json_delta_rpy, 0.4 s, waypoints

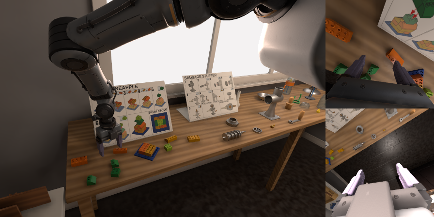R 428 -346 544, 0 0 -100, 0 -100 0, 94. L 344 540 51, 0 0 -100, 63 -78 0, 79. Base. Camera -302 386 595, 88 -10 -46, -9 -99 5

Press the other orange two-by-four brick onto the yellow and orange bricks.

{"right": {"position": {"x": 0.1, "y": -0.1, "z": -0.3}}, "left": {"position": {"x": -28.5, "y": 130.0, "z": -3.4}, "rotation": {"roll": 0.1, "pitch": -0.3, "yaw": -21.3}}}
